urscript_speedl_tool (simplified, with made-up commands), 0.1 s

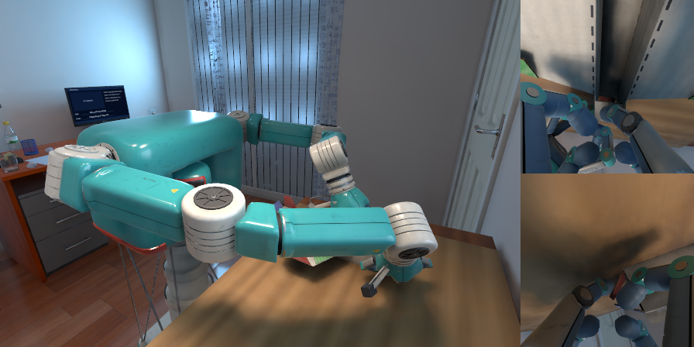R 273 398 465, 28 80 53, 7 -57 82, 6, tips 0 0 123, 20 0 91, 0 19 91, -19 0 91. L 224 359 512, 34 88 -34, -19 42 89, 6, tips 0 -1 123, 20 0 91, 0 -20 91, -19 0 91. Base. Camera 1220, -1 34 94, 100 3 0

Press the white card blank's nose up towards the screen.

right: speedl(in_tool([-0.033, -0.020, 0.003, 0.02, -0.04, -0.14]), a=5)
right: rq_move(243)
right: set_thumb([0.000, 0.000, 0.000])
right: set_index([0.000, 0.000, 0.000])
right: set_middle([0.000, 0.000, 0.000])
right: set_ring([0.000, 0.000, 0.000])
left: speedl(in_tool([0.000, 0.000, 0.000, 0.00, 0.00, 0.00]), a=5)
left: rq_move(224)
left: set_thumb([0.000, 0.000, 0.000])
left: set_index([0.000, 0.000, 0.000])
left: set_middle([0.000, 0.000, 0.000])
left: set_ring([0.000, 0.000, 0.000])
set_base([0.000, 0.000, 0.00])
